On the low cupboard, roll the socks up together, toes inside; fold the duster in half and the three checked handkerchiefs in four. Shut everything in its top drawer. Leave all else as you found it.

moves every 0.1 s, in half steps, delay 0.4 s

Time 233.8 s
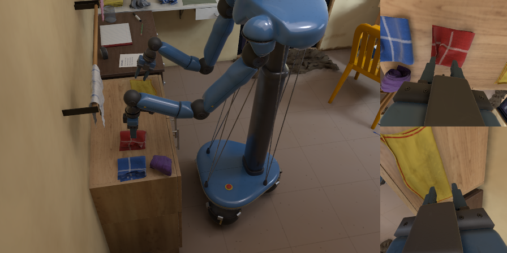C545 R431807652459591492409458492040e524794664 L434815550493600503497497600042e514779556

L488504520498536500500
L488504518498536500500
L489504516498536500500
L491504515498536500500
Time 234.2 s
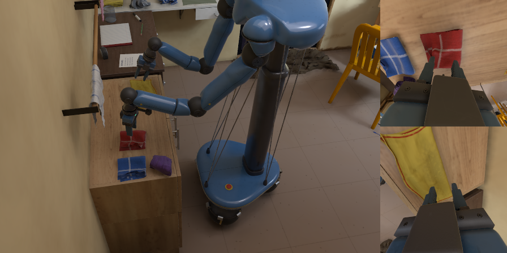C545 R431807652459591492409458492040e524794665 L431815554495600503522499598044e511776558

L491506513498534500500
L491506513500534500500
L491508513498536498500
L494508511498536498500
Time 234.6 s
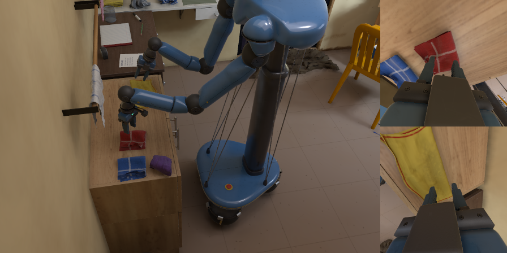C545 R431807652459591492409458492040e524794665 L428816559496600502551500586044e508774560

L494508509498536500500
L495510507498536500500
L497510507498534500500
L497510506498534500500
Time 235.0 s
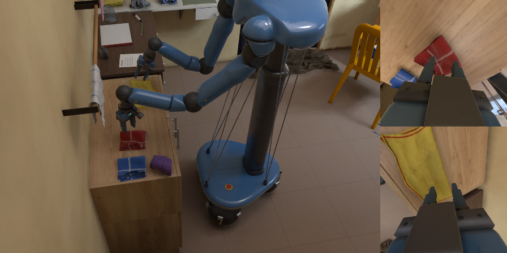C545 R431807652459591492409458492040e524794665 L426818561498600502573500569044e506772561

L497512504498536500500
L497512504498536500500
L500512502498534500500
L500518500500524500500
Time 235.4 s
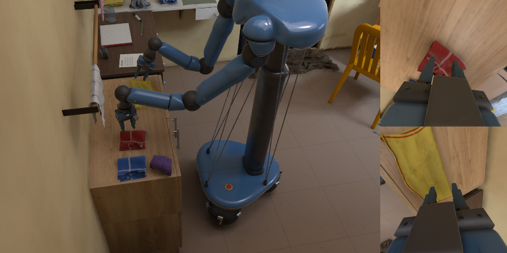C545 R431807652459591492409458492040e524794665 L425820563499600501588500547044e505771562

L502526500500514500500
L502532500
L500532500
L501526496
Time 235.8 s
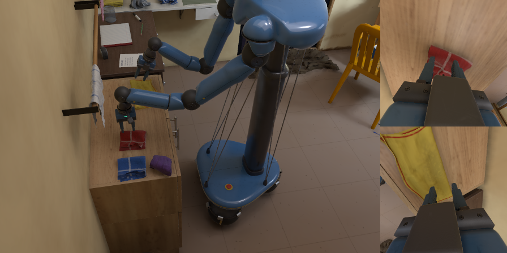C545 R431807652459591492409458492040e524794665 L424823564500600500598500522044e504770563

L501518494
L502510490
L503504486
L504502480
